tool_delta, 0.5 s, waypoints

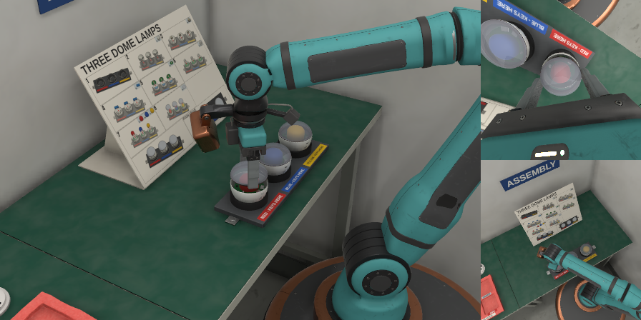R 17 726 1017, 0 100 0, 18 0 -98, 76. Camera 1612, 0 57 82, 100 0 0

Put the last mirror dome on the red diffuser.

R500500518501499500497
